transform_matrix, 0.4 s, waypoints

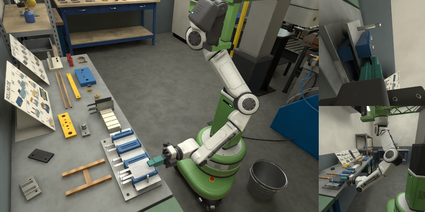R 690 225 59, 100 -2 0, 0 0 100, 3. Base. Camera 976 741 841, -41 -68 -61, -87 48 5
matrix: 0.015 -0.003 1.000 0.690 1.000 0.000 -0.015 0.225 0.000 1.000 0.003 0.059; gripper: 0.003
base: 0.000 0.000 0.000

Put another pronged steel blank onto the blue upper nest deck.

matrix: 0.018 -0.004 1.000 0.689 1.000 -0.004 -0.018 0.225 0.004 1.000 0.004 0.059; gripper: 0.018
